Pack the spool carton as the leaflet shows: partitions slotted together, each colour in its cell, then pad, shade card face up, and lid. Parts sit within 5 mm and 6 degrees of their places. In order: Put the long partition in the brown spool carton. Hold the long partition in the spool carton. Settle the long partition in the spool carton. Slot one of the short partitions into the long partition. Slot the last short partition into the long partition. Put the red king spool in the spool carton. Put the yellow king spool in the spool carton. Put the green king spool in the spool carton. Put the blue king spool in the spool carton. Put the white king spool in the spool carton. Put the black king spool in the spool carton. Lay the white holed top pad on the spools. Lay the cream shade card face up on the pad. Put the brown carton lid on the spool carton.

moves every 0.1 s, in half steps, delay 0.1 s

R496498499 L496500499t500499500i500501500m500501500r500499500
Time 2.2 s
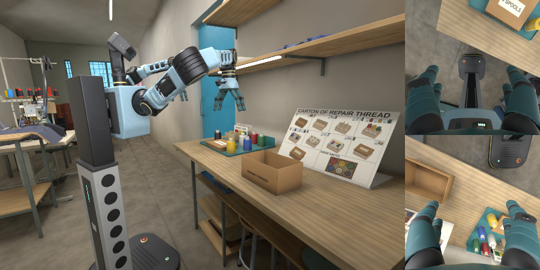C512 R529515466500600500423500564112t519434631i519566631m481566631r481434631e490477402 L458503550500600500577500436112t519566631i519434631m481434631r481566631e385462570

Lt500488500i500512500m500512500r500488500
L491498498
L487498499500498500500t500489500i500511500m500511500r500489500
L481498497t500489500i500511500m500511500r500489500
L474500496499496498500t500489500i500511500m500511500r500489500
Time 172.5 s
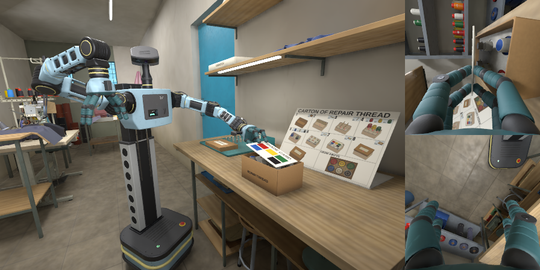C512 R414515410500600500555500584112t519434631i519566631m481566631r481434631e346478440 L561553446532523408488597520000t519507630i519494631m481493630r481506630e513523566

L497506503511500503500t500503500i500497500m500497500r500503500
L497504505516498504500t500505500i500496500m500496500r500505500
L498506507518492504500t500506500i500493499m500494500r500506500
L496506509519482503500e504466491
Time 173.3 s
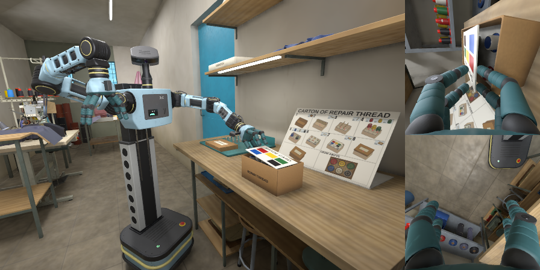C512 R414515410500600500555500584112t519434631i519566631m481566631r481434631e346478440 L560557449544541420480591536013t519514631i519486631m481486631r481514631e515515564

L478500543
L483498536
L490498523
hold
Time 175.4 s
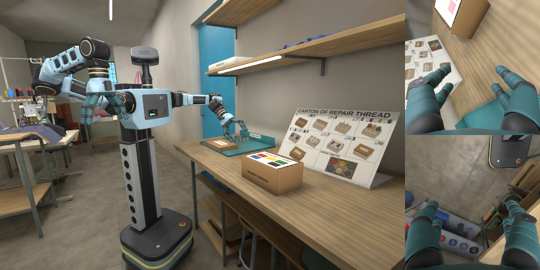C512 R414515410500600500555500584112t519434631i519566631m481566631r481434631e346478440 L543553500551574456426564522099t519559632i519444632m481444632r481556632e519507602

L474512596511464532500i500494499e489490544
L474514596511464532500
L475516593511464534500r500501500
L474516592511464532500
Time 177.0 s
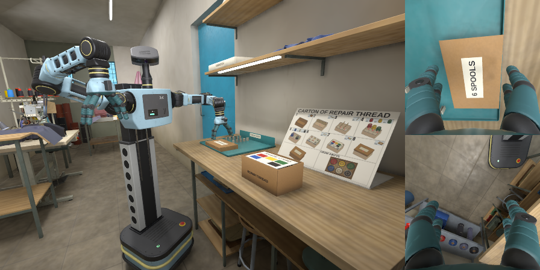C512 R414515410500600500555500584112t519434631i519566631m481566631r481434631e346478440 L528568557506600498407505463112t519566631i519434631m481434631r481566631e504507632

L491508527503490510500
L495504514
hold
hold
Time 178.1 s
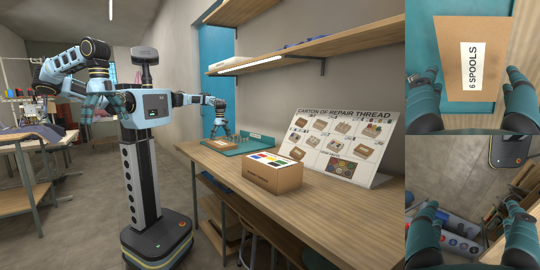C512 R415515410500600500555500584112t519434631i519566631m481566631r481434631e346478440 L526569561500600500410500457112t519566631i519434631m481434631r481566631e503507634

hold
L501500502t500505498i500495498m500495498r500505498
Lt500515493i500486493m500485493r500514493
Lt500523486i500477486m500477486r500523486
Lt500523484i500476483m500476483r500524483
hold
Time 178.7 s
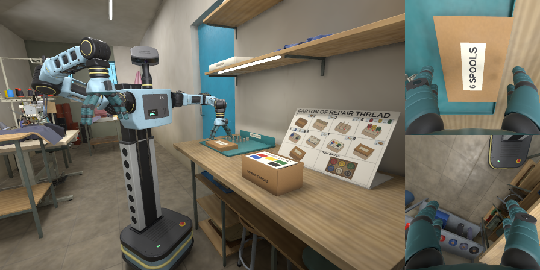C512 R415515410500600500555500584112t519434631i519566631m481566631r481434631e346478440 L526570561500600500410500457112t519583622i519419624m481419624r481581624e503507634

Lt500508493
Lm500496496
hold
L498500501t500495504i500503502m500503502r500497502
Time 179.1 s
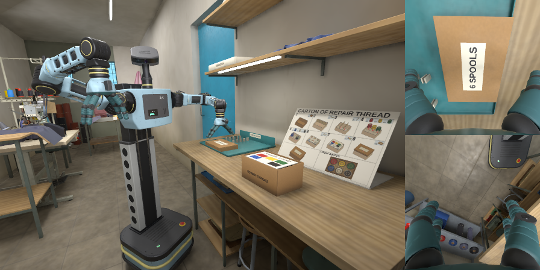C512 R415515410500600500555500584112t519434631i519566631m481566631r481434631e346478440 L526570561500600500410500457112t519594613i519408615m481408615r481592615e503507634

L498506501t500498502i500504503m500504503r500496503
L498516501t500495504i500502502m500502502r500498502
L499530502t500498501i500504503m500504503r500496503
L499544502t500498502i500500499m500500499r500500499
L497552503i500504503m500504503r500496503
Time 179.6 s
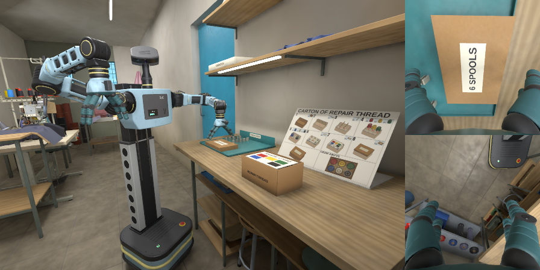C512 R414515410500600500555500584112t519434631i519566631m481566631r481434631e346478440 L526573561500600500410500457112t519589617i519412618m481412618r481588618e503507633

L497554503500500500500i500499499m500499499r500501499
L496546501t500499500
L498534501i500498498m500498498r500502498
hold
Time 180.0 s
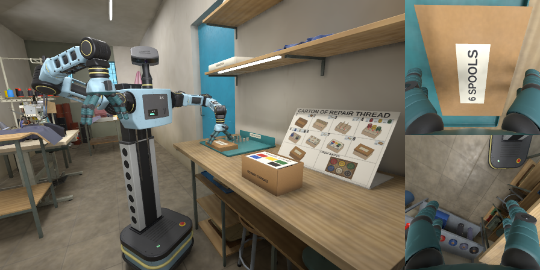C512 R415515410500600500555500584112t519434631i519566631m481566631r481434631e346478440 L526580561500600500410500457112t519589617i519413618m481413618r481587618e503509633

L499508502
hold
Lt500494503i500506503m500506503r500494503
hold
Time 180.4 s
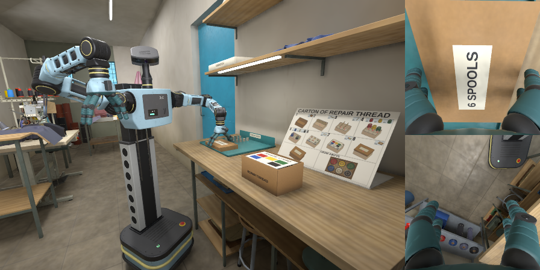C512 R414515410500600500555500584112t519434631i519566631m481566631r481434631e346478440 L526583561500600500410500457112t519588618i519413618m481413618r481587618e504510632

Lt500494503i500506503m500506503r500494503
Lt500494504i500506504m500506504r500494504
Lt500494504i500506504m500506504r500494504
Lt500499501i500501501m500501501r500499501
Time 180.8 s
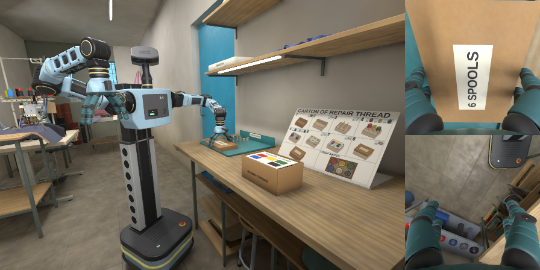C512 R415515410500600500555500584112t519434631i519566631m481566631r481434631e346478440 L526583561500600500410500457112t519581621i519419621m481419621r481581621e504510632

Lt500498501i500505503m500505503r500495503
Lt500496502i500508504m500508504r500493504
hold
L498496501
L498490501
L498474501
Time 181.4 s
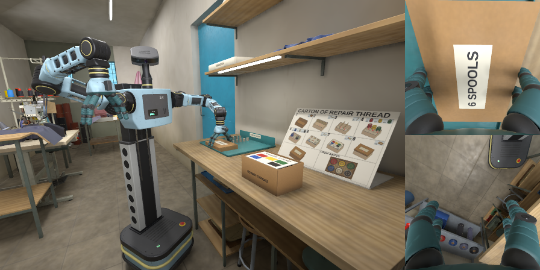C512 R414515410500600500555500584112t519434631i519566631m481566631r481434631e346478440 L526582561500600500410500457112t519579623i519421623m481421623r481579623e504509632

L501456502
L501430502
L498408501
L498390501
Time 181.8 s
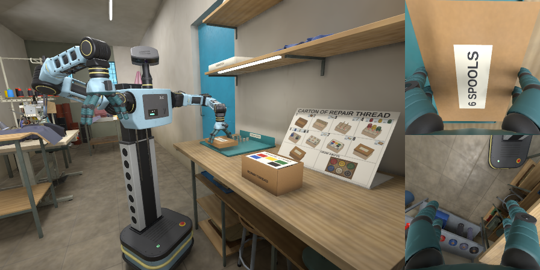C512 R414515410500600500555500584112t519434631i519566631m481566631r481434631e346478440 L526573561500600500410500457112t519579623i519421623m481421623r481579623e503507634

L498384501
L499398502
L499422502
L499454502
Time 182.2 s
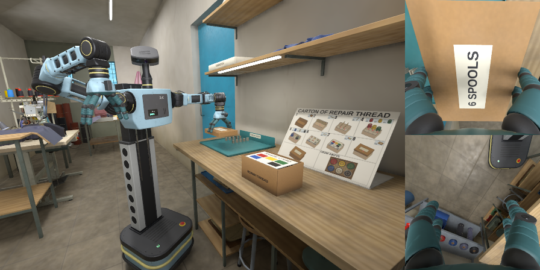C512 R414515410500600500555500584112t519434631i519566631m481566631r481434631e346478440 L526556561501600500410500457112t519579623i519421623m481421623r481579623e502505634

L500478500
L500492500
hold
hold
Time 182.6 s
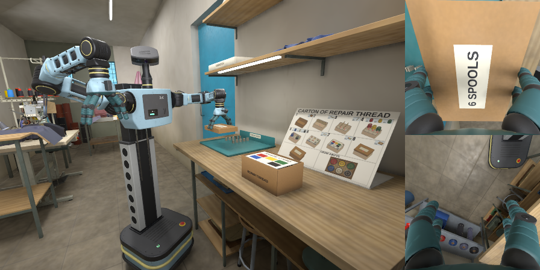C512 R415515410500600500555500584112t519434631i519566631m481566631r481434631e346478440 L526553561500600500410500457112t519579623i519421623m481421623r481579623e503504634

hold
B506498496
B516494491
B527488484
B538483477
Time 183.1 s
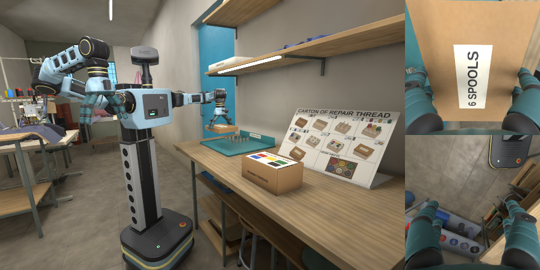C512 R414514408500600499556500583112t519434631i519566631m481566631r481434631e347478436 L528553557500600500409500459112t519579623i519421623m481421623r481579623e508504627

B547479471
B554477468
B557475465
B560474464
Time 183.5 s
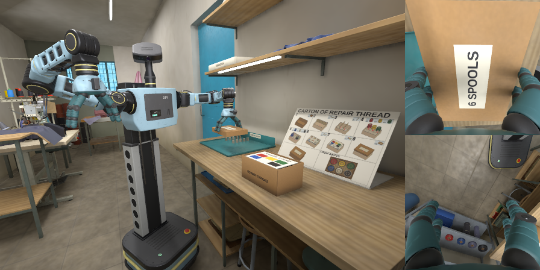C512 R415515388500600500563500578112t519434631i519566631m481566631r481434631e350478423 L540553528500600500406500466112t519579623i519421623m481421623r481579623e527504598

B559473464
B557474466
B552477468
B545481473
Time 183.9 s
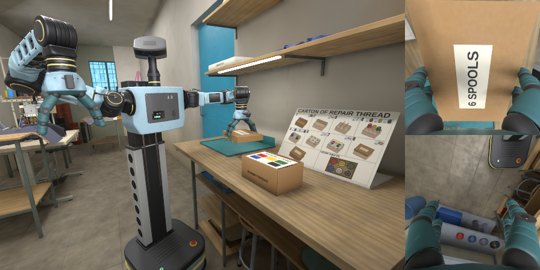C512 R412515365500600500570500571112t519434631i519566631m481566631r481434631e351478407 L552553491500600500403500476112t519579623i519421623m481421623r481579623e544504564

B535485478
B525489485
B513494492
hold
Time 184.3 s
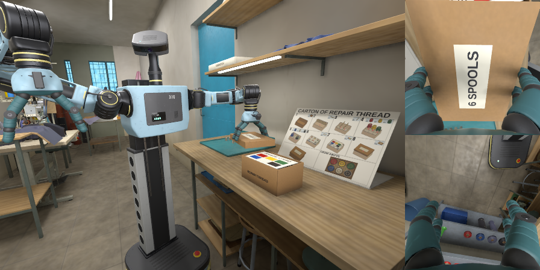C512 R410515353500600500574500567112t519434631i519566631m481566631r481434631e351478400 L556553471500600500402500482112t519579623i519421623m481421623r481579623e552504547

hold
hold
hold
hold
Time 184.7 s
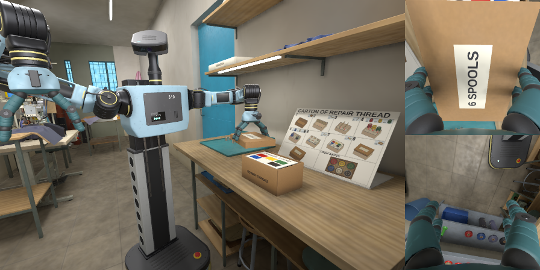C512 R409514354500600500574500567112t519434631i519566631m481566631r481434631e351478400 L556553472500600500402500482112t519579623i519421623m481421623r481579623e552504547

hold
hold
hold
hold
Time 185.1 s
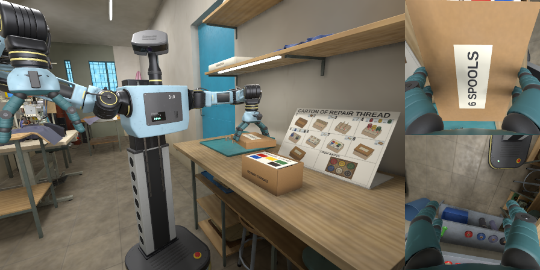C512 R409515353500600500574500567112t519434631i519566631m481566631r481434631e351478400 L556553471500600500402500482112t519579623i519421623m481421623r481579623e552504547

Lt500496502r500495502
hold
hold
L500498500
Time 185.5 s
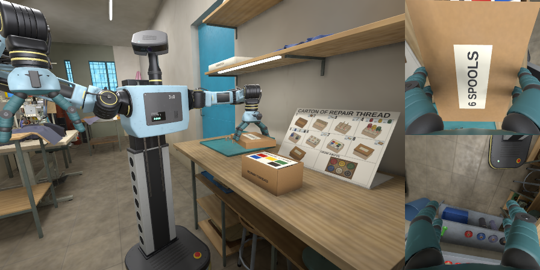C512 R410515353500600500574500567112t519434631i519566631m481566631r481434631e351478399 L556553471500600500402500482112t519579623i519421623m481421623r481579623e552504547

L501498487500498500500
L506500469501494502500
L513500441501490504500
L519500414501484504500
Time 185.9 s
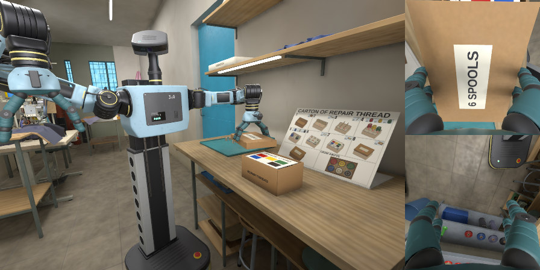C512 R409515353500600500574500567112t519434631i519566631m481566631r481434631e351478399 L556553469500600500402500481112t519579623i519421623m481421623r481579623e553504545

L522500395501482504500
L522500387501480504500
L524500386499480504500
L524498386499480504500
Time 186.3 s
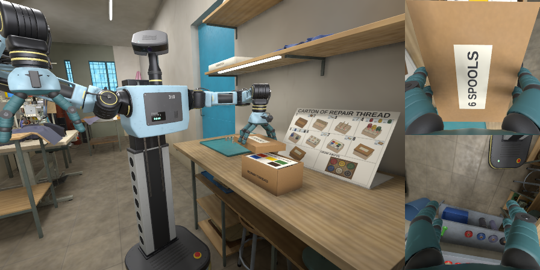C512 R410515353500600500574500567112t519434631i519566631m481566631r481434631e351478400 L560553451496600502405497470112t519579623i519421623m481421623r481579623e559506524

L524498386499480504500e502496384
L523500391499480504500
L520500410499484502500
L514498434498488501500r500494503
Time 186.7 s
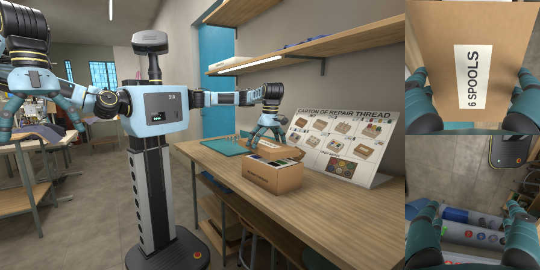C512 R409515353500600500574500567112t519434631i519566631m481566631r481434631e351478400 L564553432492600502409493459112t519579623i519421623m481421623r481579623e558506505

L507498463
hold
hold
hold
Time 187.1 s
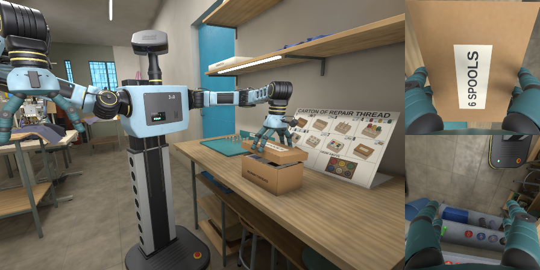C512 R409515353500600500574500567112t519434631i519566631m481566631r481434631e351478400 L565553425491600502411493456112t519579623i519421623m481421623r481579623e557506500

hold
hold
hold
L501502502
L501504502
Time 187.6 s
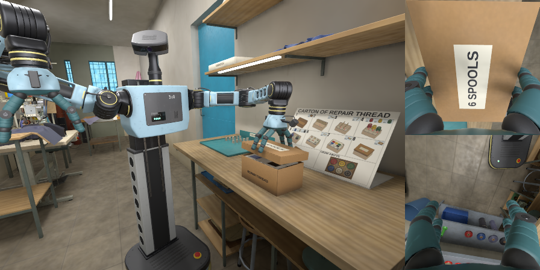C512 R409515353500600500574500567112t519434631i519566631m481566631r481434631e351478400 L565553425492600501410493456112t519579623i519421623m481421623r481579623e557506500

L501510504
L501514504500498500500
L499518504
L499518504
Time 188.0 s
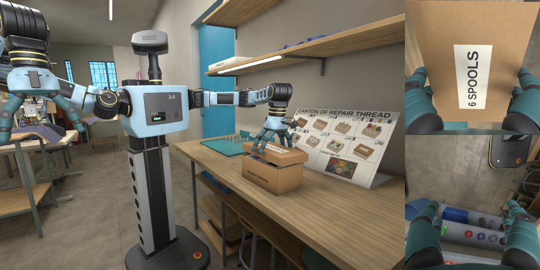C512 R409515353500600500574500567112t519434631i519566631m481566631r481434631e351478400 L565555425492600501411493456112t519579623i519421623m481421623r481579623e557507500

L495512503
L493508504
L491504504
L491504506499500498500
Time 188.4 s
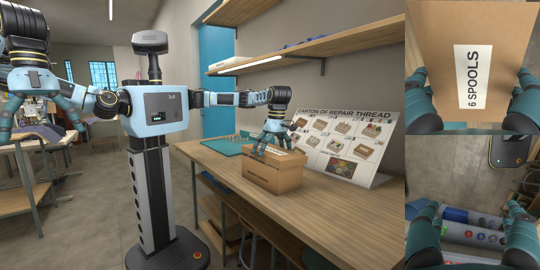C512 R409515353500600500574500567112t519434631i519566631m481566631r481434631e351478400 L565557426492600501411493455112t519579623i519421623m481421623r481579623e557508501

L493504506499500496500
L495508503498500492500
L495510503498500492500
L497510503497500490500
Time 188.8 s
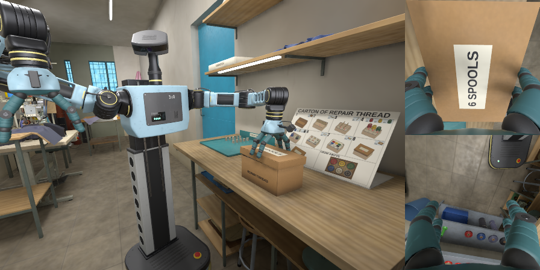C512 R409515353500600500574500567112t519434631i519566631m481566631r481434631e351478400 L564559426495600500411496455112t519579623i519421623m481421623r481579623e558508502

L497510503498500492500
L497510503498500492500
L499512502
L501514502499500496500
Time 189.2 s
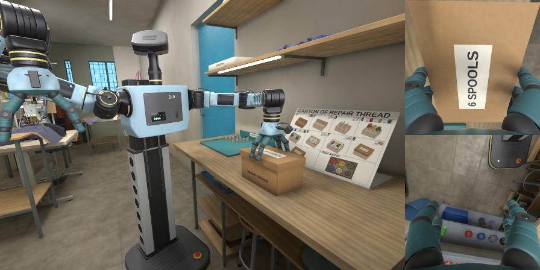C512 R409515353500600500574500567112t519434631i519566631m481566631r481434631e351478400 L563560426499600500411499455112t519579623i519421623m481421623r481579623e558509503

L501514502
L501514502
L499514502
L499516502
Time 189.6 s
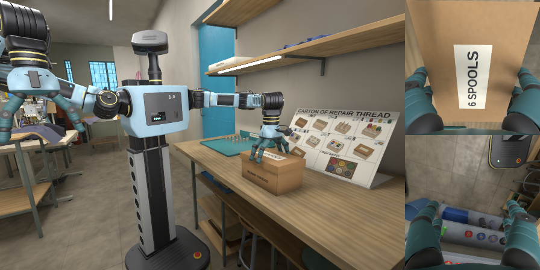C512 R409515353500600500574500567112t519434631i519566631m481566631r481434631e351478400 L564563426501600499411500455112t519579623i519421623m481421623r481579623e558509503

L499514502
L501510502t500497501i500504502m500505502r500495502
L501504502t500499501i500501501m500502501r500498501
Lt500501499i500499499m500499499r500501499
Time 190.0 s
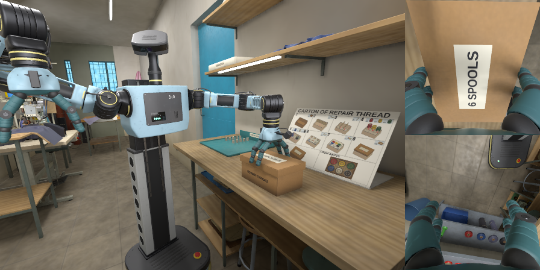C512 R409515353500600500574500567112t519434631i519566631m481566631r481434631e351478400 L564565426500600499411500455112t519579622i519421623m481421622r481579622e558510503

Lt500504498i500497498m500496498r500504498
Lt500506497i500495497m500494497r500506497
Lt500508496i500493496m500493496r500508496
Lt500505497r500506497
hold
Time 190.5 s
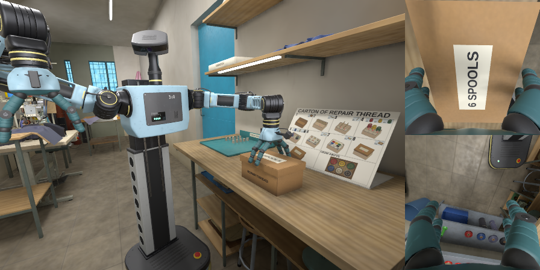C512 R409515353500600500574500567112t519434631i519566631m481566631r481434631e351478400 L564565426500600499411500455112t519587618i519414619m481414619r481587618e558511503

Lm500498499
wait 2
L499490502
L499478502
L499454502
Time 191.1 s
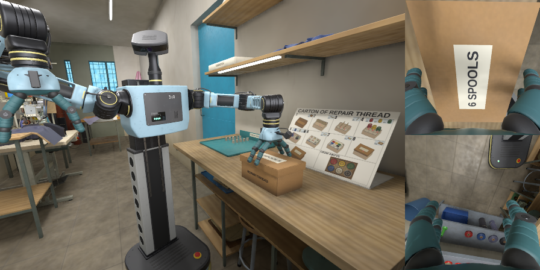C512 R409515353500600500574500567112t519434631i519566631m481566631r481434631e351478400 L564565426500600499411500455112t519587618i519413618m481412618r481588618e558510503

L499432502502500499500
L499406502e501458489
L499392502
L499402502
